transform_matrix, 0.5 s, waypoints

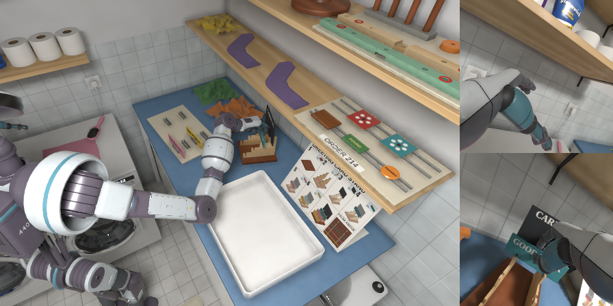R 772 -649 155, 26 -32 -91, 42 -81 41, 0, tips 27 66 146, 29 87 155, 6 83 155. L 501 545 291, 83 -42 -37, -54 -75 -37, 119, tips 21 14 152, 30 -130 154, 6 -130 154. Base. Camera -379 -734 1201, 67 14 -72, 20 -98 0
right matrix: 0.868 0.425 0.257 0.772 0.491 -0.809 -0.324 -0.649 0.070 0.407 -0.911 0.155; gripper: 0.000; thumb: 0.027 0.066 0.146; index: 0.029 0.087 0.155; middle: 0.006 0.083 0.155
left matrix: 0.127 -0.544 0.829 0.501 -0.510 -0.753 -0.416 0.545 0.851 -0.370 -0.373 0.291; gripper: 0.119; thumb: 0.021 0.014 0.152; index: 0.030 -0.130 0.154; middle: 0.006 -0.130 0.154
base: 0.000 0.000 0.000

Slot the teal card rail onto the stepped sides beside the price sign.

right matrix: 0.868 0.425 0.257 0.772 0.492 -0.808 -0.324 -0.649 0.070 0.408 -0.910 0.142; thumb: 0.028 0.075 0.141; index: 0.029 0.079 0.154; middle: 0.006 0.081 0.154
left matrix: 0.125 -0.556 0.821 0.501 -0.511 -0.746 -0.428 0.545 0.851 -0.366 -0.377 0.292; thumb: 0.021 0.013 0.152
